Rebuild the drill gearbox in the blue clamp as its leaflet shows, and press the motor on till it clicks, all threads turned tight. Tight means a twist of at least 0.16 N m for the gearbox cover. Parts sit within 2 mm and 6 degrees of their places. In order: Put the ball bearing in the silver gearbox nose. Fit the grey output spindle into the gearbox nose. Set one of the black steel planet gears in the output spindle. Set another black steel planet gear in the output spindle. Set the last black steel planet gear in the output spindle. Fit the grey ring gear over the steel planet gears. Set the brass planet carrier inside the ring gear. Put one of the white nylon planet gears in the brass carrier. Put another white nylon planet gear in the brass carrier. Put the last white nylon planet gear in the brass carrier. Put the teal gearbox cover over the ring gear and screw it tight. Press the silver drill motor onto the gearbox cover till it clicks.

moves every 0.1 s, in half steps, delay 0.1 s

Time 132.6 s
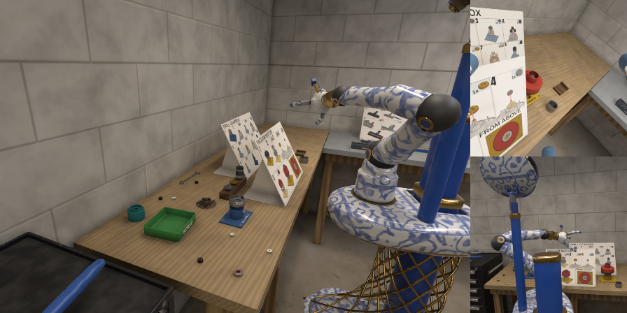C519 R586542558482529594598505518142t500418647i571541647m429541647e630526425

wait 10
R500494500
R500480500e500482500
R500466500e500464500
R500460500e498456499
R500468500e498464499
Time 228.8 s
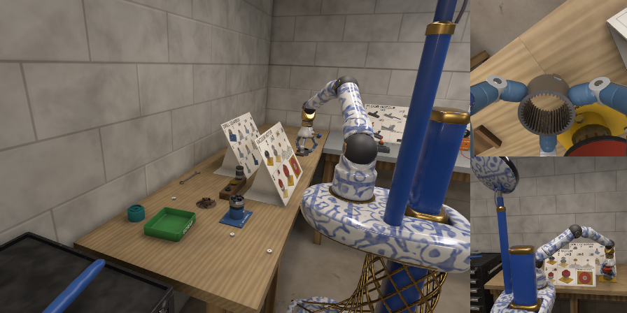C519 R602614616500600501400500496043t500469637i525514633m474514633e619515544

R465456404497510501500e494426433
R463460403497510501500t500516492i484491492m517490491e488434431
R461462402498510499500e485438429
R461462402498510499500
R459464401497510501500
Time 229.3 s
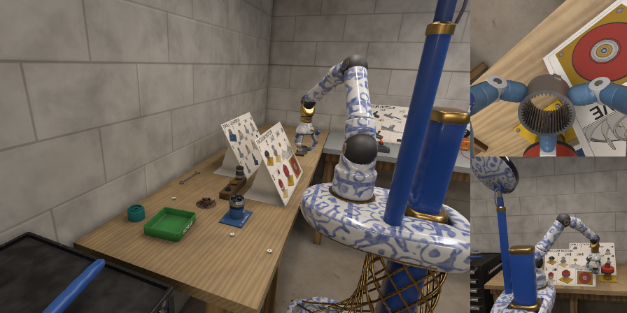C519 R592603591500600501400500505043t500469637i525514633m474514633e616497525

R458468400497510501500
R457468402497510501500
R456470404497510501500
R453472404497512501500
R451472404497512501500
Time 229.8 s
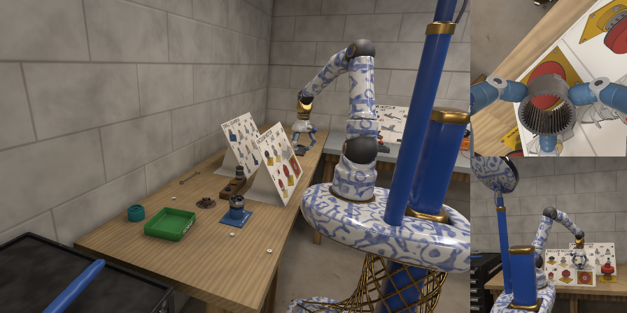C519 R581595566500600501401500515043t500469637i525514633m474514633e610487504

R451474404497512501500
R450476405497510501500
R447476406497510501500t500516491
R445476407497512501500
R443478406497512501500
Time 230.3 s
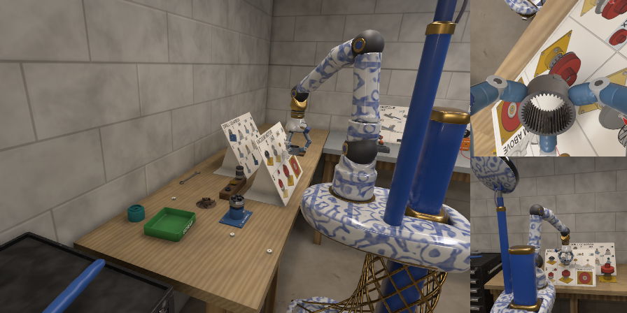C519 R566589539500600501404500526043t500470637i525514633m474514633e606483483

R440482407497510501500
R439482408497510501500
R438484410497510501500e497504457
R436486411497510501500
R432490413499512502500
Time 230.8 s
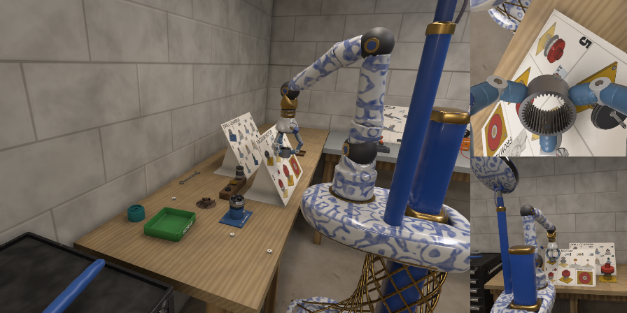C519 R551585517500600501406500535043t500470637i525514633m474514633e606484470

R429492414499512502500
R425494417497510501500
R423498417497510501500
R420504423497510501500
R418510426499508502500
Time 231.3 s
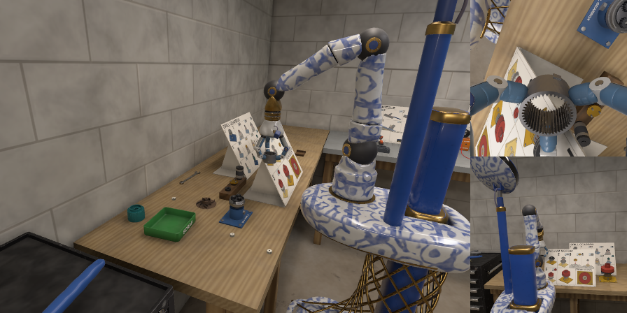C519 R532585496501600501410501544043t500470637i525514633m474514633e602484481

R413518430498508503500
R411530434498508503500t500516491i484491493m516490492
R415546443499508502500
R424560452499508502500
R441568467499508502500i484489491
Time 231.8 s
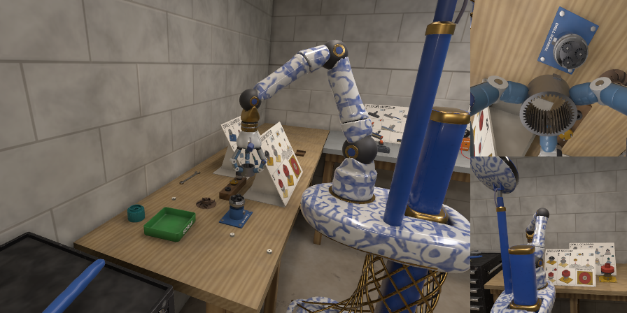C519 R510596480501600500414501552043t500471636i526515634m474515634e579493502

R459570479499506502500
R476560489500504504500
R489546496500504504500
R497524498
R498508499
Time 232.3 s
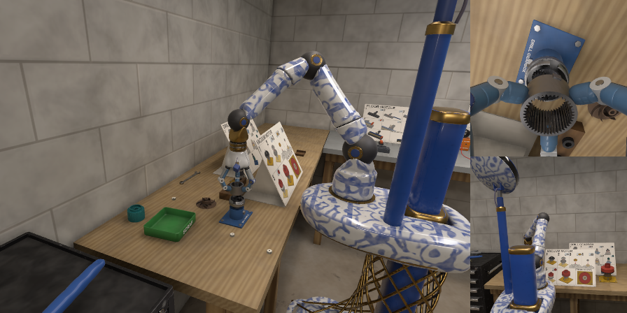C519 R505608477500600500416500555043t500471636i526515634m474515634e567500504

hold
hold
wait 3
R504502500
R505504498499500502500
R505506498e500504509
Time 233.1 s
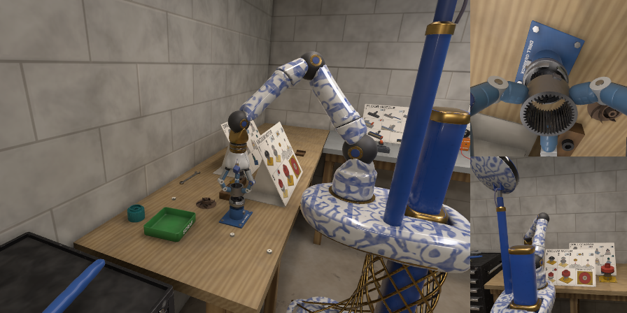C519 R506609478500600500416500555043t500471636i526515634m474515634e568500504

R501508498498500499500e494508510
R498508499i483490491
R498508499499500497500
R500506500499500497500
R502508501499500497500
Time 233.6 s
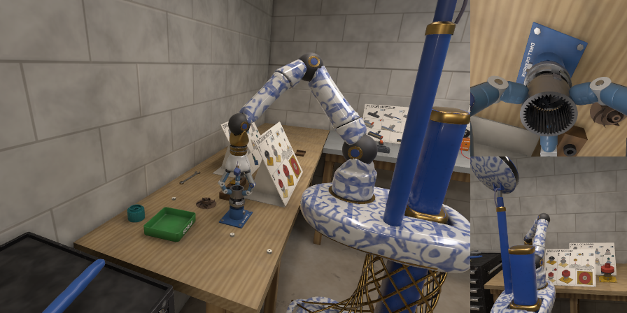C519 R506611477501600499416501555043t500471635i526515634m474515634e566502506

R502508501
R500508500
R500498500
hold
hold
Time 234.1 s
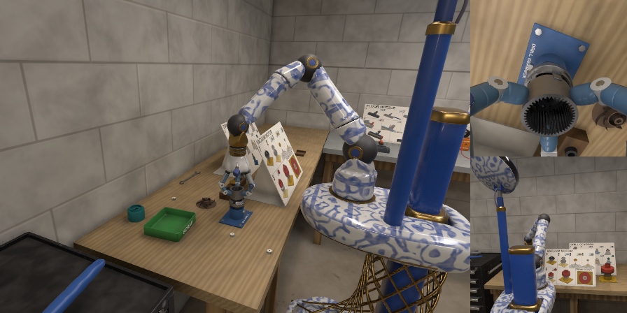C519 R506611477502600498416502555043t500471635i525516634m474515634e566502506

hold
hold
hold
R500498500
R500494500
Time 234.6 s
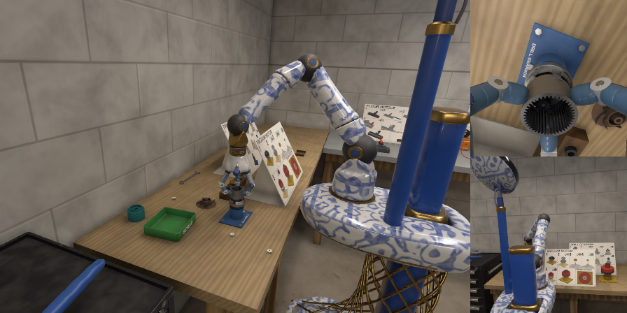C519 R506611477502600499416502555043t500471635i525516634m474515634e566502506

hold
hold
hold
R500500500501500503500
R500502500502498504500
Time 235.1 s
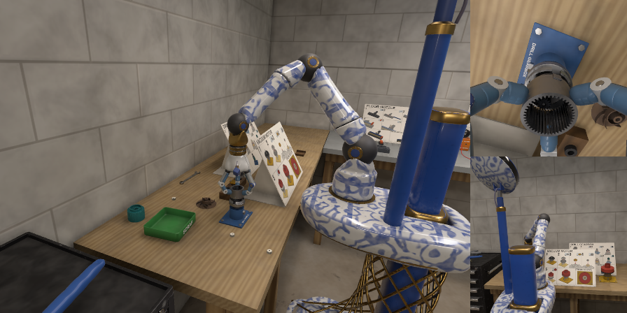C519 R506611477501600499416501555043t500471635i525515634m474515634e566502505

R503504499502498504500
R501506498502500501500
R500508500
R499510502
R500498500
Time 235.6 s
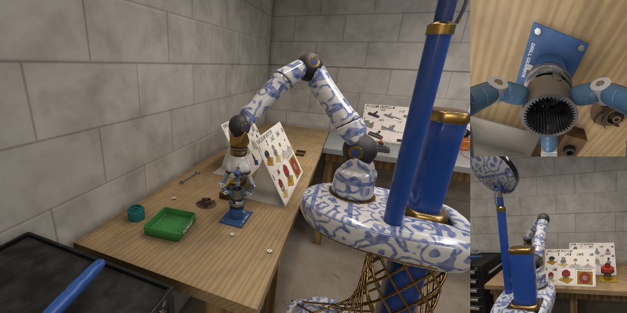C519 R506612477500600500416500554043t500471634i525516634m474516634e566501505

hold
hold
hold
hold
hold
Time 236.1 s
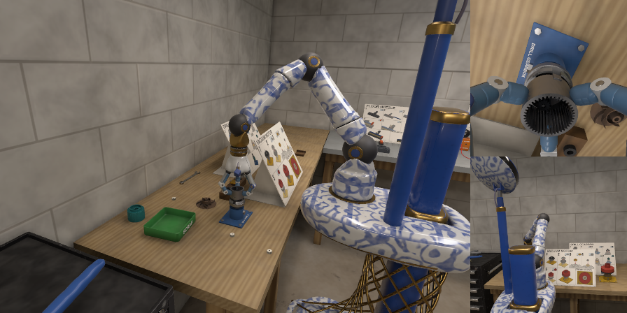C519 R506611477500600500416500554043t500471635i525516634m474515634e566501504

R501496503
R501494503
hold
hold
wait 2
R499502497
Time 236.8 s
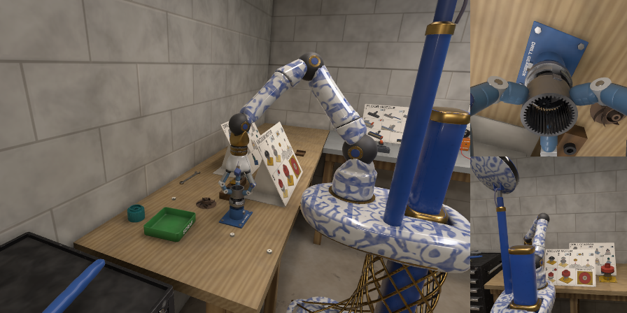C519 R506611477500600500416500554043t500471635i525515634m474515634e567501504

R499506497
R500508500
R500506500501498498500
R500506500
R500504500500500500500
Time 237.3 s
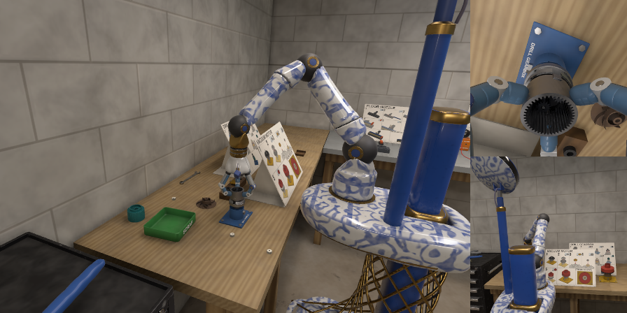C519 R506613477501600501416500554043t500471635i525515634m474515634e565502504

R500502500
Rm518490491
R500500500502500504500
R501502498503500506500
R501504498502500508500
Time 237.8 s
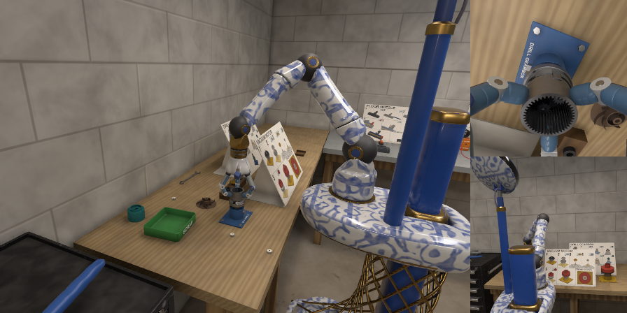C519 R506613477498600502416497554043t500471635i525515634m474516634e566501503

R501506498
R500510500
R500500500
hold
hold
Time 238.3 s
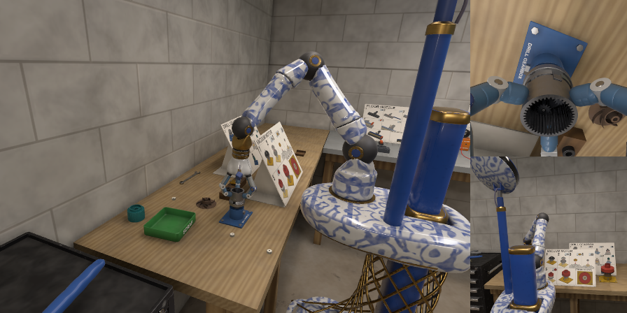C519 R506613477496600502416495554043t500471635i525516634m474516635e567500503

hold
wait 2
R500496500
R500492500
R500492500
hold
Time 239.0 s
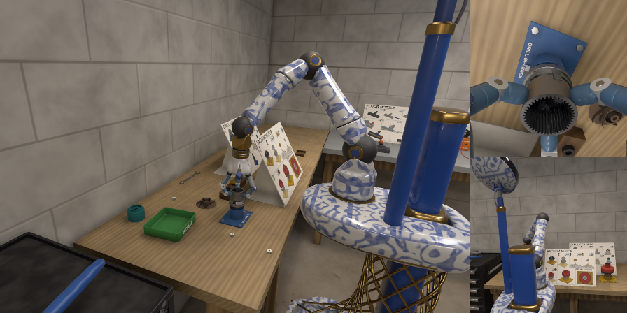C519 R506612477496600502416495554043t500471635i525515634m474516635e567500503

Rt500514493m518488490
hold
hold
R500498500501500498500
R500498500500500491500
R500500500500502491500
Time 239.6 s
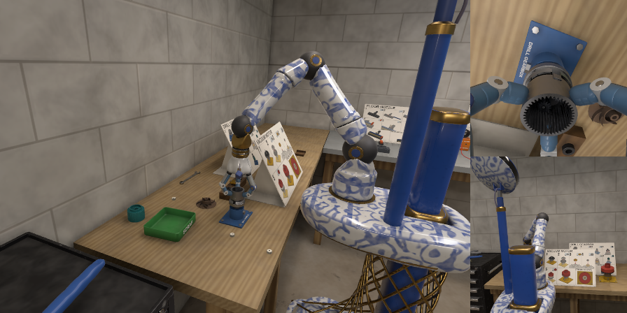C519 R506612477500600502416498554043t500471635i525515634m474515635e566501503

R499504502
R499504502501500498500
R497502501
R498502499501500503500
R501502498502500505500
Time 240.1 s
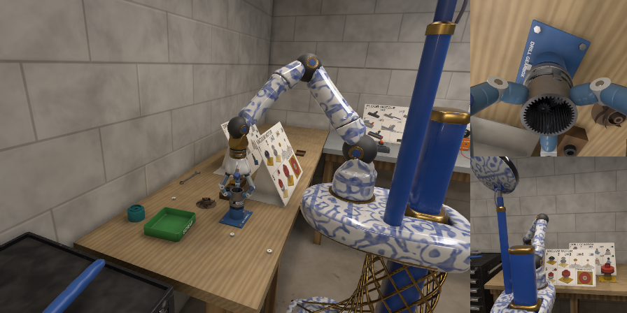C519 R506613477500600503416499554043t500471635i525515634m474515635e565502503

R503502499503500506500
R503502499503500506500
R503504499
R500506500
R500506500
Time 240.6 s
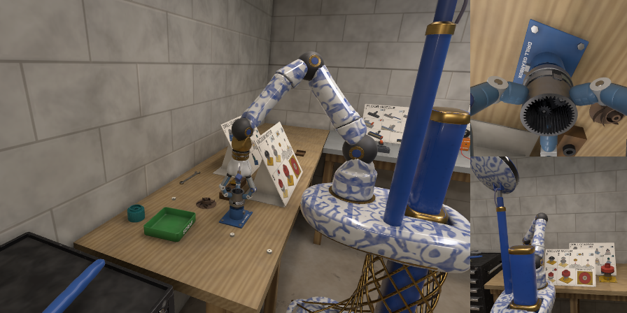C519 R506615477496600505416494554043t500471635i525515634m474515635e565501501

R500504500i484491492m519489489
R502504501
hold
R500502500
hold
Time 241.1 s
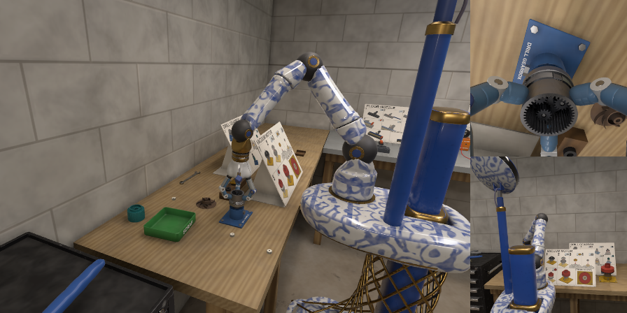C519 R506616477496600505416494554043t500471635i525515634m474516635e565501501

hold
Rt500511496i487493495m514492493
Rt500505498i495497499m505497498
Rt500499500i500500501m500500501
Rt500499500i501500500m499500502
Rt500498499i502501499m499500503
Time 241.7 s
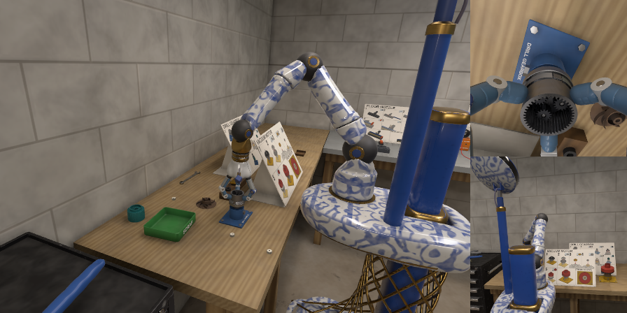C519 R506616477496600505416494554048t500469635i527516635m472517637e565501502

Rt500498499i502501499m499501503
Rt500495501i506503503m496503507
Rt500493505i506503505m493504508
Rt500496504m494503505
Ri501500502m498501500
Rt500501500m501499497
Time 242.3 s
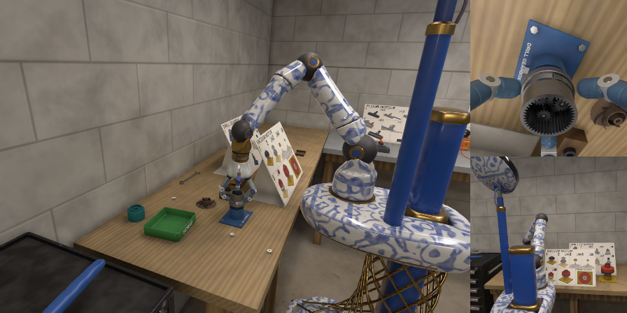C519 R506616477496600505416494554062t500463639i533520639m465520645e565501501

Rm502498495
hold
Rt500499500
Rm500500499
R500496500
R500482500
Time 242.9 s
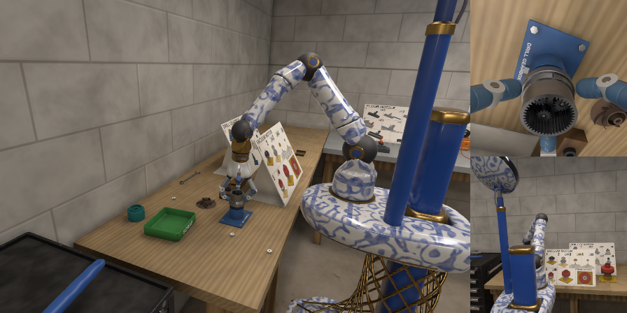C519 R506615477496600505416494554059t500463639i532519639m468518640e565501501

R501466503
R500456521500496500500
R499458543498492499500t500502498i497498497m502499497
R496470571498490499500t500505494i496497494m504498494
R495486591499486497500i496497494m504498494e522506547
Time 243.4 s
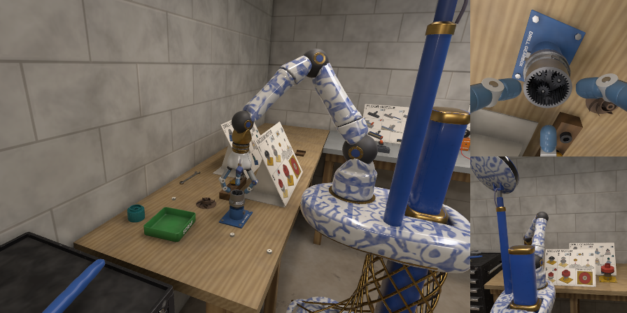C519 R506607483496600504414495551056t500464638i531518638m469518638e572497504

R494498600499484497500i496498496m504498496
R495504603499482497500t500501499
R495510603499482497500
R493514602499482497500t500502500
R494518600498482496500t500500502i497498499m503498499
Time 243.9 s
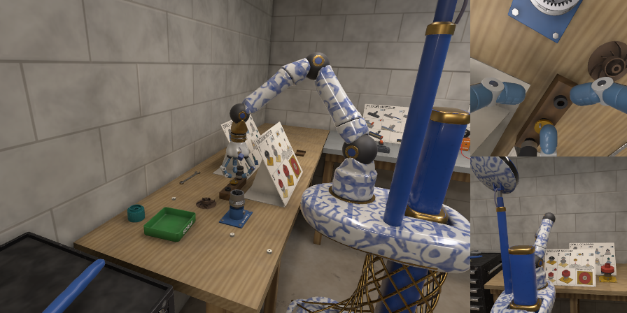C519 R505607510498600502407497537046t500468633i526515632m473515633e575503518

R495522594499482497500t500503500i493496497m507496497e501536556
R497528583501486498500t500500499i499499500m501499500
R497530570500488500500t500501498i502501501m498501500
R496530548500492500500t500500499m496502501
R498528529500494500500
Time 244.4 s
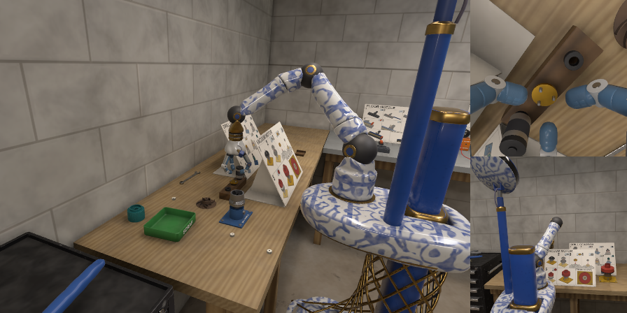C519 R504614531500600500403500524042t500469632i524514632m475514632e575511530

R500518512
hold
R500500500
hold
hold
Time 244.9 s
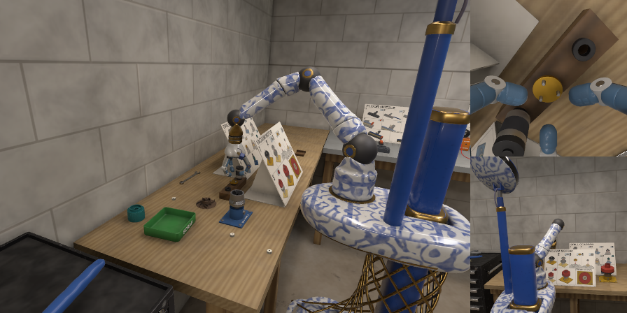C519 R504617534500600500403500523044t500470632i526515632m474515632e574513531

hold
R500514504
R500530509
R500542509
R500544504
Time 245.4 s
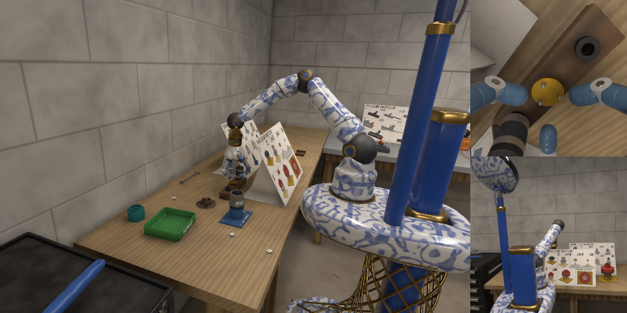C519 R503622535500600500403500523044t500470632i526515632m474515632e572516532

R499538502
R499528502
R500514500
hold
hold
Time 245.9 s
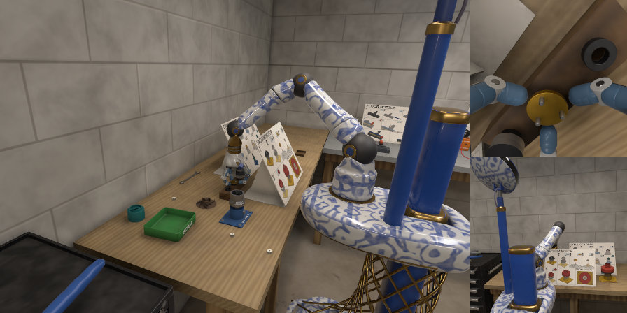C519 R503629536500600500403500523044t500470632i526515632m474515632e570519533

Rt500501500i498499500m502499500
Rt500503500i496498500m504498500
hold
Rt500505500i497498500m504498500
Rt500502499i498499499m502499499
Rt500504499i496498498m504498498
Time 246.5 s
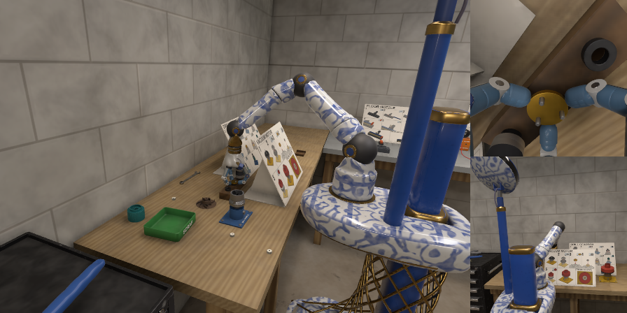C519 R503629536500600500403500523036t500474632i522513632m477513632e570519533

Rt500504498i494497497m505497497
Rm505497497
Rt500505498i494496497m506496497
hold
hold
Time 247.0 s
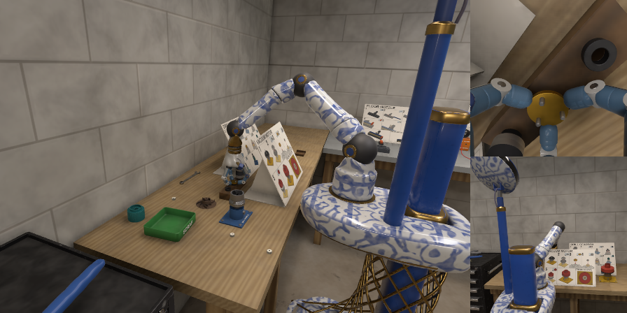C519 R503629536500600500403500523034t500475632i521512632m478513631e570519533

R500500500500482500500
R500500500500460500500e507512516
R500500500500438500500
R500498500498424499500t500506497i493496496m507496497
R500500500499426497500i492495496m508495496
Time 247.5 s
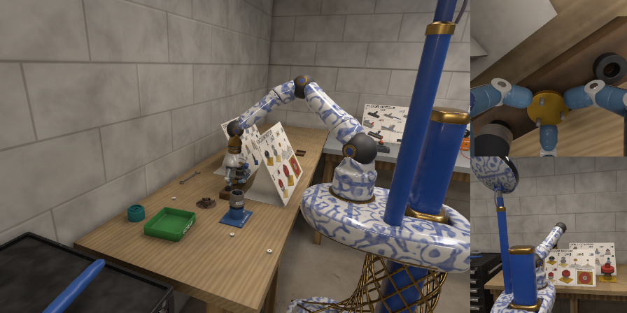C519 R503629535500600500402500482033t500475632i521512632m478512631e572521537

R500500500500440500500
R500500500500466500500
R500498500500488500500t500505498i494497497m506497497
Rt500502499i498499499m502499499
Rt500499500i501500500m499500500
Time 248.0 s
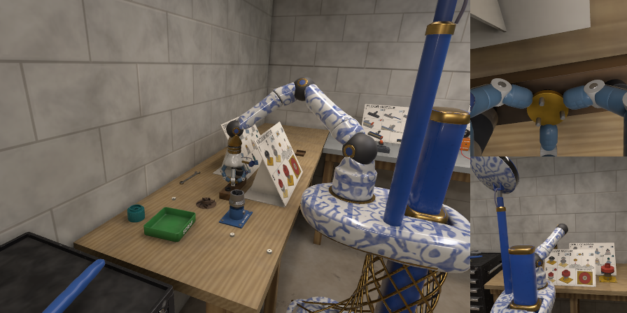C519 R503629536500600500411500455035t500474632i521512632m478513632e572523538

Rt500499500i501501500m499501500
Rt500498500i501501500m499501500
Ri501501500m499501500
hold
Rt500499500
R500500500500502500500i501501500
R500498500500516500500i502501500m499500500
R500496500500530500500e500494496
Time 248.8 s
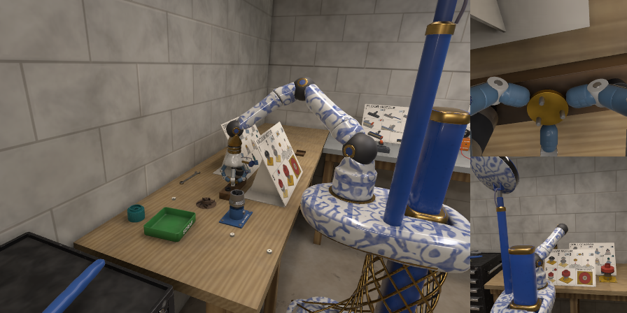C519 R503628536500600500409500459040t500472632i524514632m476514632e572522538

R501494498500536500500
R501496498500538500500
R500496500500538500500
R500494500502538501500
R500494500502538501500
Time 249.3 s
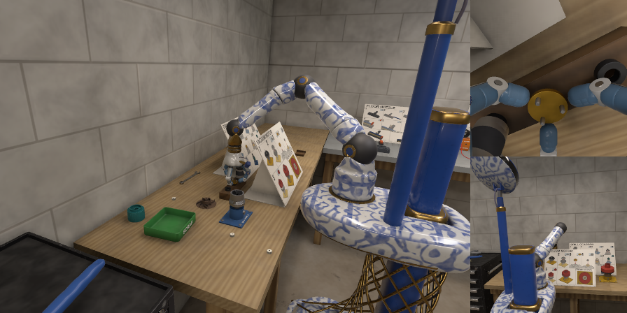C519 R503627536500600500400500492041t500472632i525514632m476514632e571520535

R500494500500538500500e498494495
R499494502500538500500
R502496501500536500500
R501498498500522500500
R500498500
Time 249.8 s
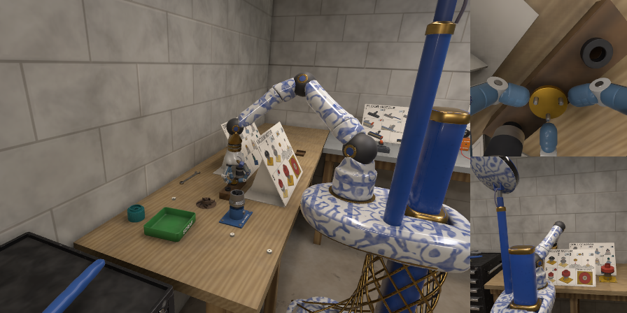C519 R503626535500600501403500523041t500472632i525514632m476514632e571518533

hold
hold
R500500500t500498500i501501500m498501500
R499500502t500503500i498499500m502499500
Rt500506500i496498500m504498500
Ri495497500m508496500
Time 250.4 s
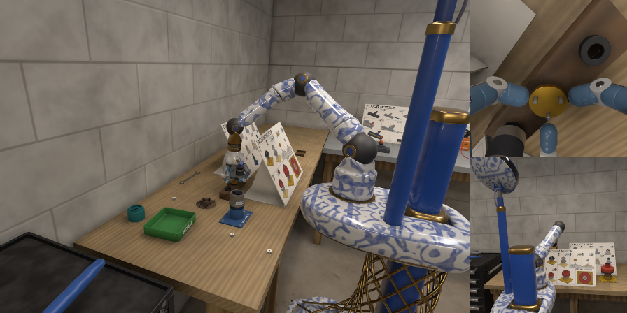C519 R503626536500600500403500523038t500474632i524514632m477513632e571518533

Rm504498500
R500500500t500502500i496498500m504498500
Rt500497500i496498500
Rt500503497i494496496m507496496
Rt500509495i487492491m514492491
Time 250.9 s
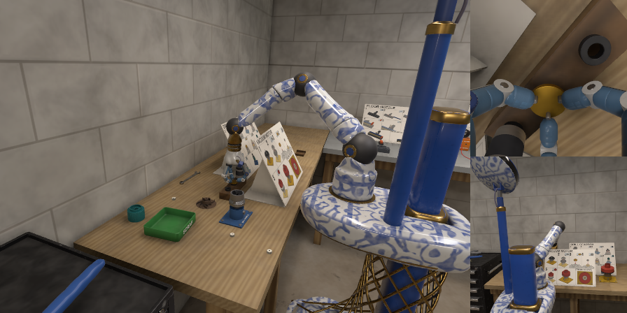C519 R503626536500600500403500523028t500476632i518511632m482510632e571518533

Rt500513493i484491488m516490488
Rt500511494i486492490m514491490
Rt500512493i485491489m515491489
Rm516490488
Rm515490489
R500498500t500511494i486492490m514491490
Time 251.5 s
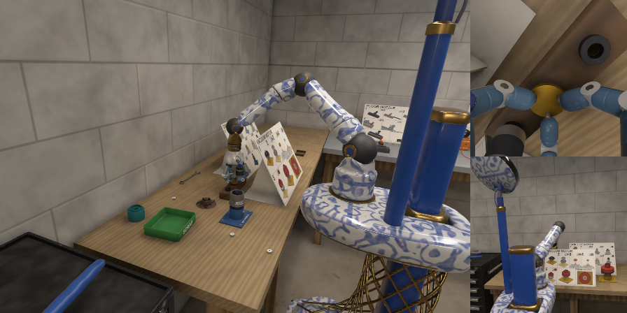C519 R503626536500600500403500523026t500477631i518510631m483510631e571518533

R500488500t500510494
R499472497500502500500m513491490
R501454487500508500500t500510494i487493491m513492491
R501444473500514500500m512492491
R503442446500522500500t500509495i488493492
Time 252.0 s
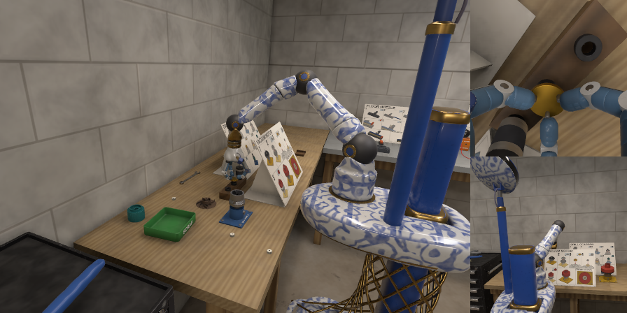C519 R503619534500600500404500526026t500477632i518510631m483510631e573513530

R503446421500530500500e509456455
R505454406500534500500m512492492
R506464400500536500500
R506472396498536499500
R505478393498538499500
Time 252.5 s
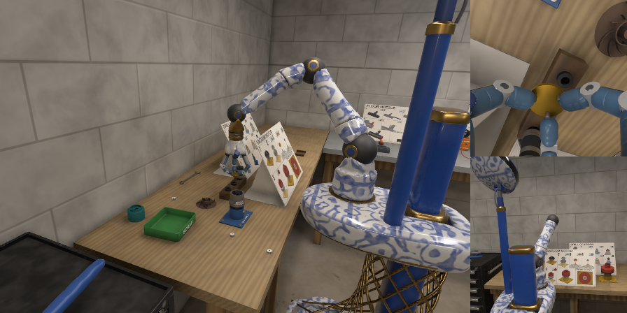C519 R504607512500600501415499552026t500477632i518510631m483510631e574502516

R506484396500536500500
R505488397500534500500i489494493m511493492e491484451
R506492404498530499500e490490460
R505496418498524499500e489494466
R506502437500518500500
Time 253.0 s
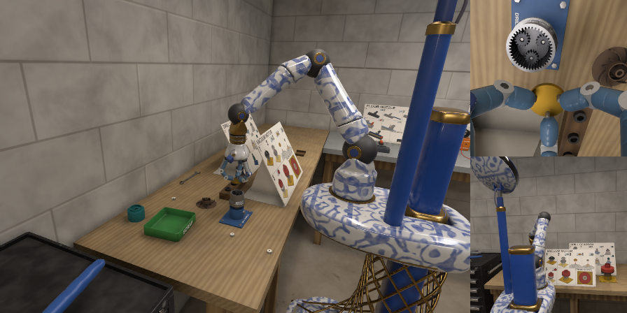C519 R505604485500600501435500576026t500477632i518510631m483510631e571497503

R503506454499512502500
R502504476
R499502493
R500500500498500499500
hold
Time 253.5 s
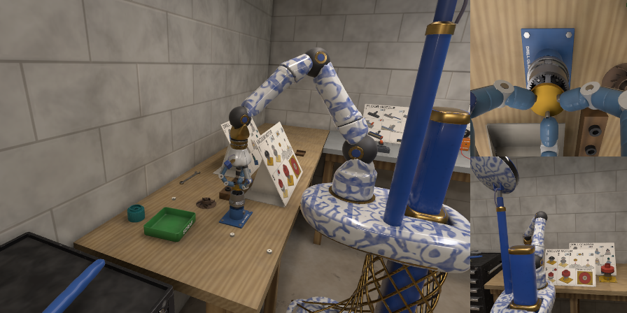C519 R506605477500600500440499580026t500477632i518510631m483510631e570497500

hold
hold
R499504502
R499508502501502498500
R501510503
R501512503499502497500
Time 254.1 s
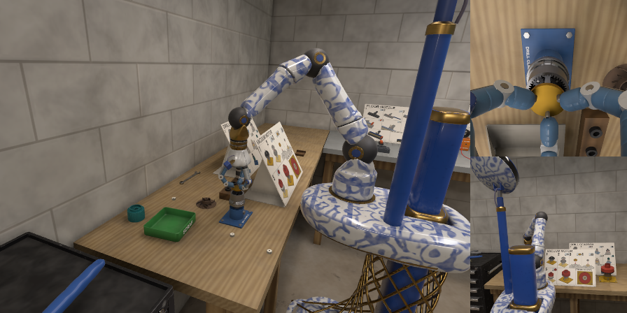C519 R506606477501600500441500581026t500477632i518510631m483510631e569498500

R501512503499502497500
R499510502500502496500
R500508500
R500508500
R502506501
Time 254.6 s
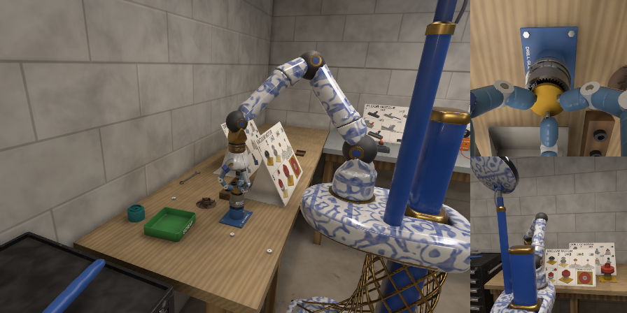C519 R506609478504600500442502581026t500477632i518510631m483510631e566500501

R502504501
R500504500
R500504500
R500504500
R500504500
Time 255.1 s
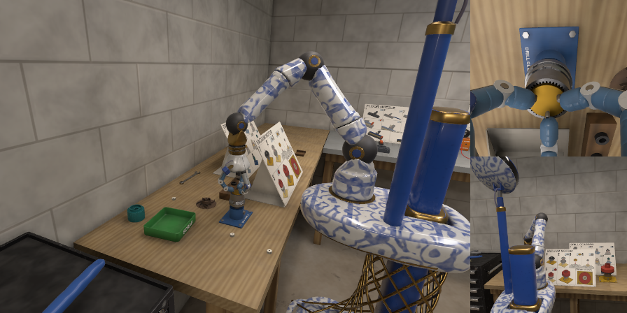C519 R506611478503600500442502581026t500477632i518510631m483510631e566500501

hold
R500502500i489495494m511492492
hold
hold
hold
